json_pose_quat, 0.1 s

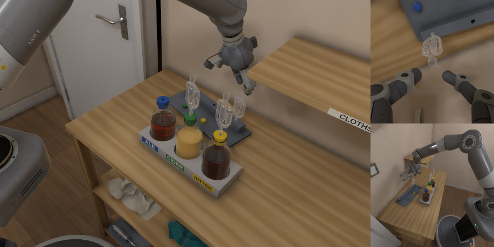R 596 -505 206, 23 -28 -93, 83 56 3, 34, tips 0 -30 176, 30 125 157, 0 28 178, -30 125 157. Base. Camera -238 -528 754, 72 18 -67, 27 -96 3
{"arm": {"position": [0.596, -0.505, 0.206], "rotation": [0.168, 0.464, 0.867, -0.071], "gripper": 0.034, "thumb": [0.000, -0.030, 0.176], "index": [0.030, 0.125, 0.157], "middle": [0.000, 0.028, 0.178], "ring": [-0.030, 0.125, 0.157]}, "base": [0.000, 0.000, 0.000]}

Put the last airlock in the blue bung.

{"arm": {"position": [0.595, -0.504, 0.188], "rotation": [0.168, 0.468, 0.864, -0.072], "gripper": 0.035, "index": [0.030, 0.124, 0.157]}}
